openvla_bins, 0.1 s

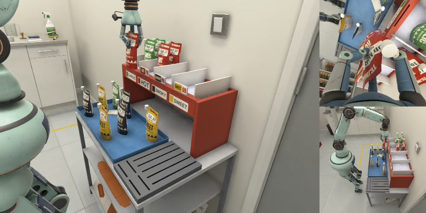R -129 -284 934, -4 89 45, 83 -22 51, 20, tips 0 -16 146, 15 9 145, -17 10 146. Base. Camera 571, 2 -90 -44

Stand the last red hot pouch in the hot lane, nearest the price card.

143 116 131 128 127 126 9 128 128 128 128 128 128 128 128 128 128 128 128
